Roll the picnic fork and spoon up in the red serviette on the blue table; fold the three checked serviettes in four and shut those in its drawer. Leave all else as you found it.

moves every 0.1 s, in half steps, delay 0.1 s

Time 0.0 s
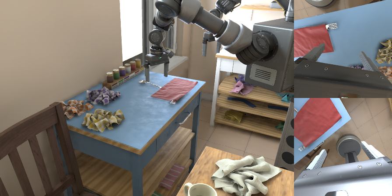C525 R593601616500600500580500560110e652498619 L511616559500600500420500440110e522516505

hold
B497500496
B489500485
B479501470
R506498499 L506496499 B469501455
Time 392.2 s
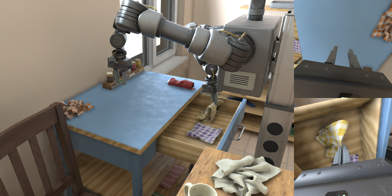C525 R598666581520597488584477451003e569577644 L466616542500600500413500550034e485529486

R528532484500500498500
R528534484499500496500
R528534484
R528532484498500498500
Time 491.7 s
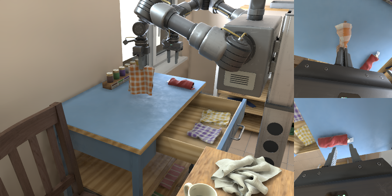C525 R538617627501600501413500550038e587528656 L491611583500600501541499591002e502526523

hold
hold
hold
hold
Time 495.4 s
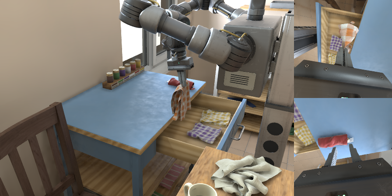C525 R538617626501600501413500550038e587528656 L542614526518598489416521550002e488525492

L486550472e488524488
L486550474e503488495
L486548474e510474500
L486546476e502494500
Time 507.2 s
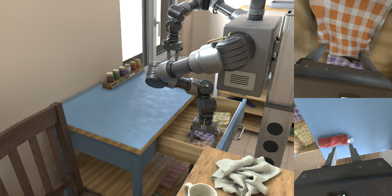C525 R538617626501600501413500550038e587528656 L568688516500600500413500550104e510600529

L498474500497500496500
L498466498497500494500
L494464499497500492460
L480458499495500491460
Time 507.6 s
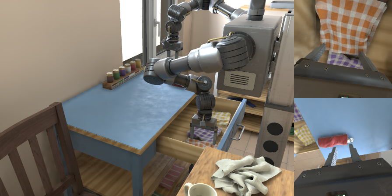C525 R538617627501600501413500550038e587528656 L568683516503600498413504550104e508596529

L467452497492500487460
L461448496489500483474
L459446496491500483500
L459446496491500483500
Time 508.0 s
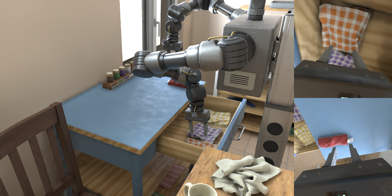C525 R538617627501600501413500550038e587528656 L560672515513599492414516549060e496584519

L463450498492500485500
L478468499495500491500
hold
hold
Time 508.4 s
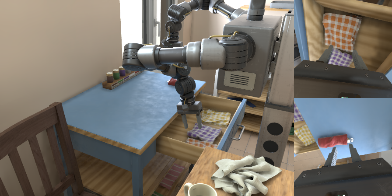C525 R538617626501600501413500550038e587528656 L554664515522597487416525549060e486572506

hold
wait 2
L500502498
hold
hold
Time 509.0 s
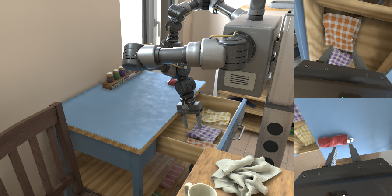C525 R538617626501600501413500550038e587528656 L554664515522597487416525548060e486572506

hold
L501494508504512499470
L505488517506526501500
L508486523508532501500
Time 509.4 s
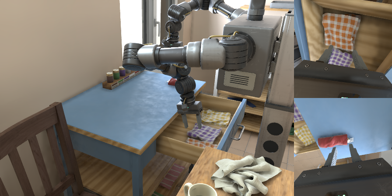C525 R538617626501600501413500550038e587528656 L554663516521597488419524554060e486572506

L508486525508532501500e516480538
L508486523508532501500
L507486521508532501500
L507486521508532501500
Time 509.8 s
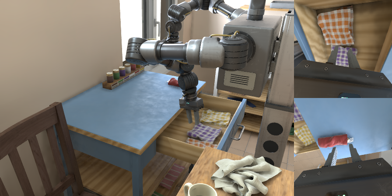C525 R538617627501600501413500550038e587528656 L556661520518598489433521571030e490568514

L508488523508532501500
L508488523508532501500
L507486521508532501470
L509490517508530501500
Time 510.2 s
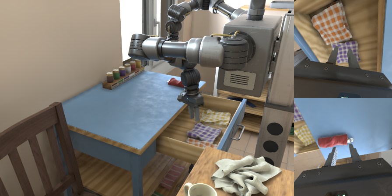C525 R538617627501600501413500550038e587528656 L558657526515599491454515588030e493565520

L510494515506530501500
L510494515505532503500
L510494515505532503500
L510496513504532501500
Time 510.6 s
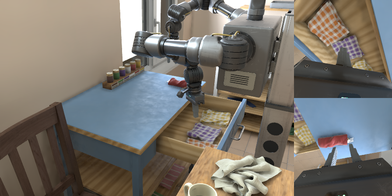C525 R538617626501600501413500550038e587528656 L560656529511599492476510597000e496564526

L510496513504532501500
L510494513504532501500
L510494513504532501500
L510496513506530501500
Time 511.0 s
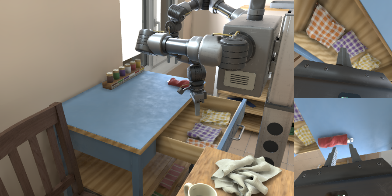C525 R538617626501600501413500550038e587528656 L562655532508599493500507600000e500563531

L512496514506530501500e520490523
L512496512504532501500
L510494513505532503500
L510494513505532503500
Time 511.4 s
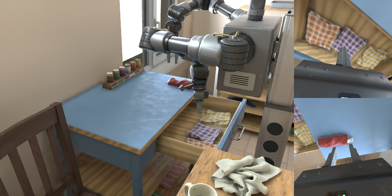C525 R538617626501600501413500550038e587528656 L564654535506600495523503597000e504561536

L510494513504532501500
L510496513504530501500
L510496513504528501500
L507498509504518501500
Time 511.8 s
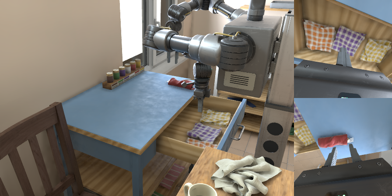C525 R538617626501600501413500550038e587528656 L566653537503600497545501589000e508560540

hold
L500500500500502500500
hold
hold
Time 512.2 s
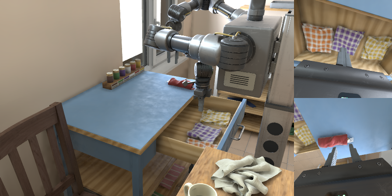C525 R538617626501600501413500550038e587528656 L567653538503600498550500586000e510560541

hold
hold
hold
L500498500
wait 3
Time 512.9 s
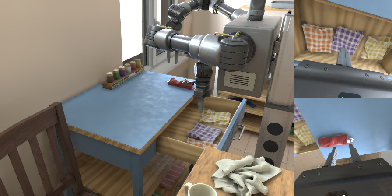C525 R538617627501600501413500550038e587528656 L567652538503600498550500586000e510560541

R533504479497500496495e508482499
R567510459495500495500e517480503
R581512451495500493500e517492507
R581512449495500493500
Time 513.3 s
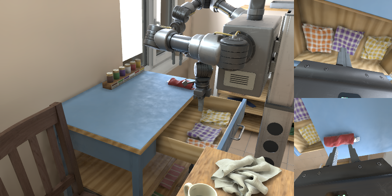C525 R545618622503600499413503550033e589525656 L567652538503600498550500586000e510560541

R579512449495500491500
R578514452495500491500
R579514451495500491500
R578516452495500491500e496510503
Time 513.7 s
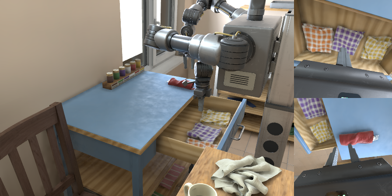C525 R562621612508600496414509550033e591527658 L567652538503600498550500586000e510560541

R565528462495500493500e490518502
R554544471495500493500e484536504
R547554479495500491500e480548503
R547554479495500491500
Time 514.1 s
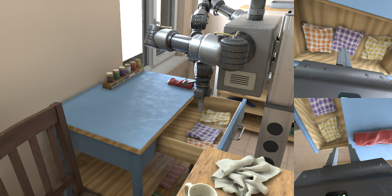C525 R578629603515599492415517549033e590531659 L567652538503600498550500586000e510560541

R549554476495500493500
R547552477495500495500e471522482
R545550477495498493500e447458445
R539544480497500492500e428430414
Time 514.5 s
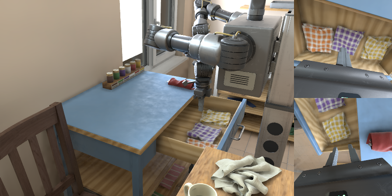C525 R587639598519597489416522549033e584540658 L567652538503600498550500586000e510560541

R532546487e436472427
R527556494500500502500e464546479
R526564496501500504500e489596520
R528568498501500504500e505620532
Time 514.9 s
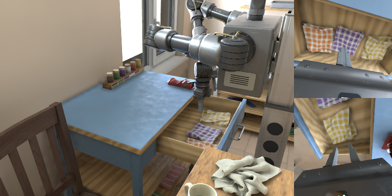C525 R595652595522597488416525548033e572537645 L567652538503600498550500586000e510560541

R526568496503500506500e513624532
R523566492503500506500e520618527
R519562495505500507500e521608517
R512554500508500513500e517594507
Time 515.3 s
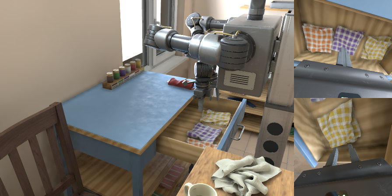C525 R600667594518598489415521549033e574563652 L567653538503600498550500586000e510560541

R507548503509500517500e518584499
R507548503509500517500e522582497
R505536503508500511500e516560496
R502516502505500505500
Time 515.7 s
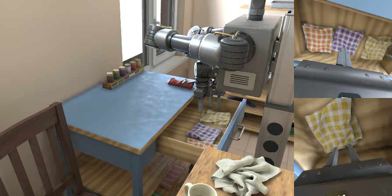C525 R602677595508600495414509550033e579582653 L567652538503600498550500586000e510560541

hold
hold
R498502500
R498512500500500502500
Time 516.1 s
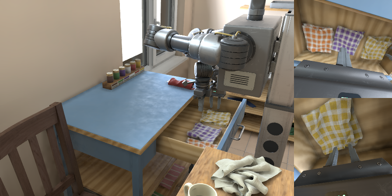C525 R602678595506600497413507550033e579585652 L567652538503600498550500586000e510560541

R498522498503500506500e514534500
R498526498503500506500e520542497
R498528498503502506500e520540499
R498528498503502506500e520536499
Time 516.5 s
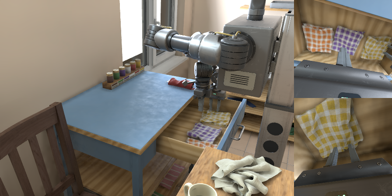C525 R601683595503600498413504550033e582591652 L567652538503600498550500586000e510560541

R498524498503500506500e520534497
R498514500e514520498
R500504500
hold
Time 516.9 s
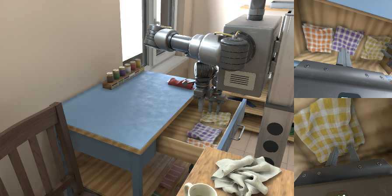C525 R601687594500600500414500550033e586597652 L567652538503600498550500586000e510560541

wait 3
R500502500
hold
R500502500
R500502500
R500504500
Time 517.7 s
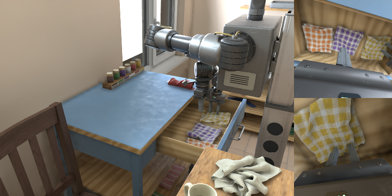C525 R601687594500600500414500550033e586598652 L567652538503600498550500586000e510560541

hold
hold
R500502500500500500504
R498502500
R496500503500500500508
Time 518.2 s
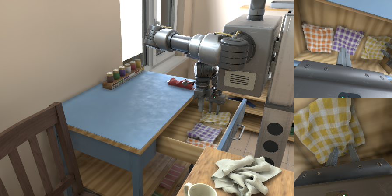C525 R601688594500600500414500550033e587598652 L567652538503600498550500586000e510560541

R496500503
R496502503500500500505
R496502503
R496502503500500500504
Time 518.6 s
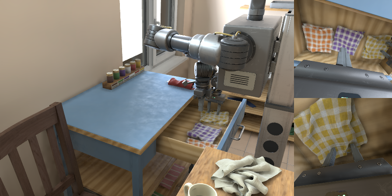C525 R600688595500600500413500550046e587598653 L567652538503600498550500586000e510560541

R496502503
R496502503500500500504
R496502503
R496502503500500500505
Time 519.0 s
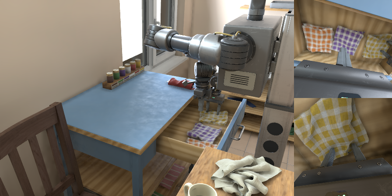C525 R599688595500600500413500550053e588597653 L567652538503600498550500586000e510560541

R494502503
R496502503
R496502503
hold
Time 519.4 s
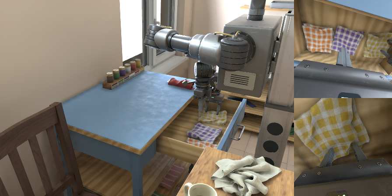C525 R598688596499600500413499550058e588597654 L567652538503600498550500586000e510560541

hold
hold
R502486500
R504472499500500498490
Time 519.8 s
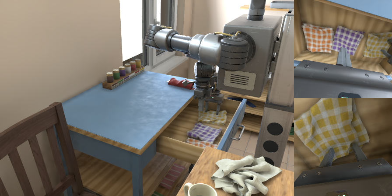C525 R598688596499600500414499550058e588597654 L567652538503600498550500586000e510560541

R506470497497500496472
R510476496497500496500
R511480494497500494500
R509482495
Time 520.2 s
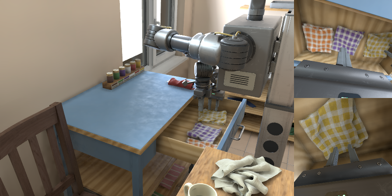C525 R600682596502600499414502550030e585593654 L567652538503600498550500586000e510560541

R506488497
hold
hold
hold
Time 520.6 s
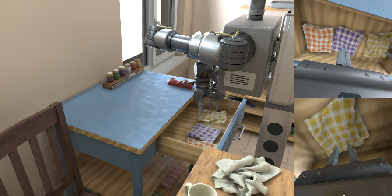C525 R601680595503600498414503550030e584591653 L567652538503600498550500586000e510560541

R500476498495500491510
R499452494489500481500
R497442492489500479500
R497440494489500479513
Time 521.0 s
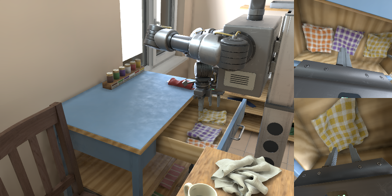C525 R601674595511599493414513550041e584585655 L567652538503600498550500586000e510560541

R488436498492500485500
R476434504495500493500
R473432506497500494500e495418509
R473430506497500494500e499416506
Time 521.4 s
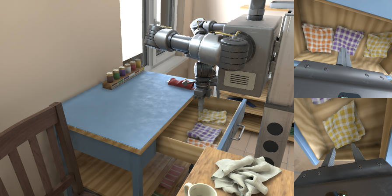C525 R597660595520597488416523549050e583571658 L567652538503600498550500586000e510560541

R470430505497500494500
R472436504497500494500
R482460503497500496500
hold
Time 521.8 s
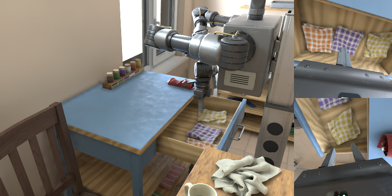C525 R591645596524596486417527548050e583554659 L567652538503600498550500586000e510560541

hold
hold
R500500500
B499500500
B493500500
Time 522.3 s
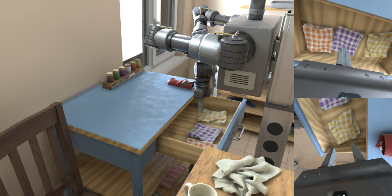C525 R591645596524596486417528548050e584552660 L567652538503600498550500586000e510560541

B481500500
B467500500
B456500500
B447500500
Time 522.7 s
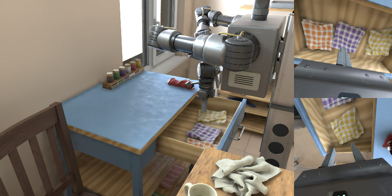C525 R595645594525596486417529548050e590552656 L571653536503600498550500586000e516560537

B440500500
B438500500
B438500501
B443500501
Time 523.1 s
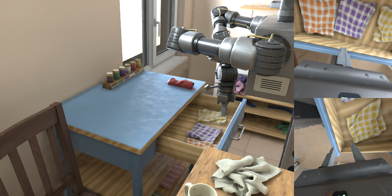C525 R619645580524596486417528548050e612552643 L595652522503600498550500587000e538560524

B450500500
B460500500
B472500500
B485500500
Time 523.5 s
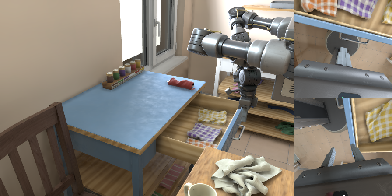C525 R638645568524596486417528548050e631552632 L614652511503600498550500587000e557560513

hold
hold
hold
hold
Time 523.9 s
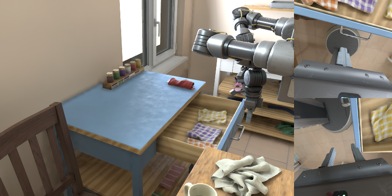C525 R641645566524596486417528548050e634552630 L617652509503600498550500587000e560560511

hold
hold
hold
L500506500
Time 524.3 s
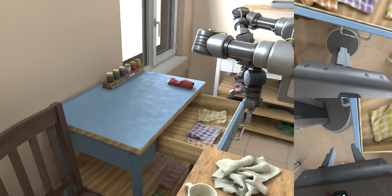C525 R641645566524596486417528548050e634552630 L617652509503600498550500587000e560560511

L502538502500500502500
L503574504503500504500
L501592506503500504500
L501590506503500504500
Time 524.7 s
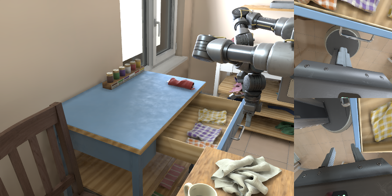C525 R641645566524596486417528548050e634552630 L618660509502600499550500587000e561568512

L501566504
L499544504
L497534505
L498530502
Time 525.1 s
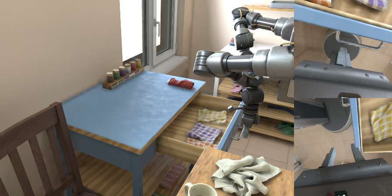C525 R641645566524596486417528548050e634552630 L617676511500600500550500587000e562582509

L500518502
hold
L500500500
hold
hold
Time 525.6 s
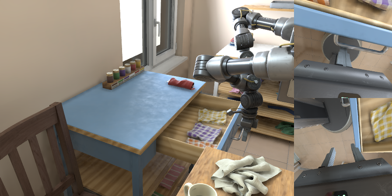C525 R641645566524596486417528548050e634552630 L617680511500600500550500587000e562586508

L492500503
L485500508
L476500514
L468500517502500502500
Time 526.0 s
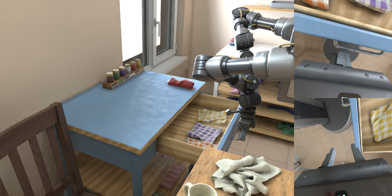C525 R641645566524596486417528548050e634552630 L616680512500600500550500587000e560585507

L452500528505500507500e482478491
L440500534505500509500
L431500539506498511500
L428500542506498511500
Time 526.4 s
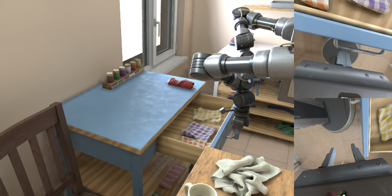C525 R641645566524596486417528548050e634552630 L607680517498600502550500586000e557583504

L426500542508500513500
L426502542508500515500
L426502542508500515500
L426502542508500515500
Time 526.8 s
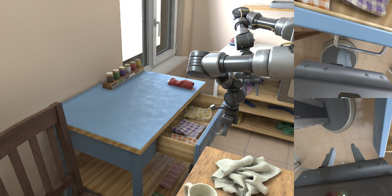C525 R641645566524596486417528548050e634552630 L594680524490599506550500586000e553579501

L426502542508500513500e491482493
L426502544508498513500
L426502542508498515500
L426500542508500515500
